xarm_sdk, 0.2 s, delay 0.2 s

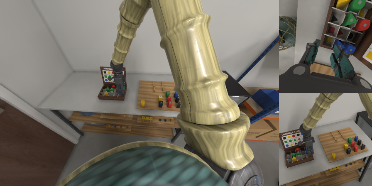R 709 -124 111, -3 2 -100, 88 -47 -4, 44. Base. Head -24 46. Camera 124 -34 661, 64 -28 -72, -41 -91 0
arm.set_servo_cartesian([708.8, -123.6, 111.4, -177.8, -0.2, 61.8])
arm.set_gripper_position(330)
base.move(0.0, 0.0, 0.0)
head.move(-24.0, 45.8)

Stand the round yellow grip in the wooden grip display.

arm.set_servo_cartesian([634.1, -187.9, 110.9, -178.6, 0.3, 61.9])
